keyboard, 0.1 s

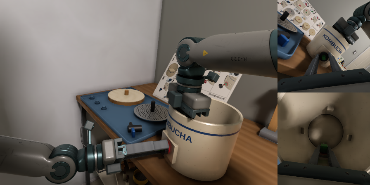R 136 291 388, 0 100 0, 30 0 -96, 29. L 83 301 373, 96 -1 28, 16 -80 -58, 39. Base. Camera 355, 2 35 94, 100 -6 0

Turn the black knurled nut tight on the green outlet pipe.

R> x10 L> i11 j3 x39
